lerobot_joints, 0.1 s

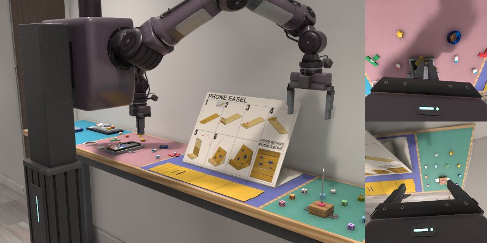R joints -25 125 4 83 -68 35 98, 446 -548 1058, 0 0 -100, 0 -100 0, 110. L joints 102 51 -126 104 -62 2 -46, 453 263 872, 0 -1 -100, -12 -99 1, 10. Torso joints 755. Base. Camera -667 -1124 1285, 69 69 -20, 71 -71 -1
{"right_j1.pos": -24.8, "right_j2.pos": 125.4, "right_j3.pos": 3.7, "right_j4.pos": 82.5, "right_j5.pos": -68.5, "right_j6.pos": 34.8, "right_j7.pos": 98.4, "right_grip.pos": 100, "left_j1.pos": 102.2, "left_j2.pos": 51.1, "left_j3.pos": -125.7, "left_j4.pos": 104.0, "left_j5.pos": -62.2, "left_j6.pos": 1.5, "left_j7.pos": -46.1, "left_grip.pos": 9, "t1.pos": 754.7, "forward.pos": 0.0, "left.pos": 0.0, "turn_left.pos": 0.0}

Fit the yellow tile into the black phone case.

{"right_j1.pos": -24.7, "right_j2.pos": 125.5, "right_j3.pos": 3.6, "right_j4.pos": 82.5, "right_j5.pos": -68.6, "right_j6.pos": 34.9, "right_j7.pos": 98.4, "right_grip.pos": 100, "left_j1.pos": 102.0, "left_j2.pos": 52.8, "left_j3.pos": -124.8, "left_j4.pos": 107.3, "left_j5.pos": -63.4, "left_j6.pos": 0.0, "left_j7.pos": -62.8, "left_grip.pos": 0, "t1.pos": 753.3, "forward.pos": 0.0, "left.pos": 0.2, "turn_left.pos": 0.0}
